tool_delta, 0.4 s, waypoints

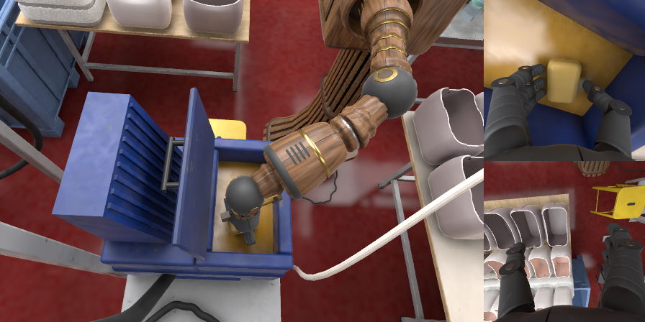R 62 611 1320, 0 100 0, -3 0 -100, 126, tips 0 -75 145, 23 74 147, 0 74 147, -23 74 147. L 58 789 179, 5 100 0, 31 -2 -95, 60, tips 0 40 144, 23 -38 146, 0 -38 147, -23 -38 147. Camera 1980, 6 91 41, 100 -7 0

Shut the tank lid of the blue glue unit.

R499499500500500500500 L497502458500500492484t500488500i500512500m500512500r500512500
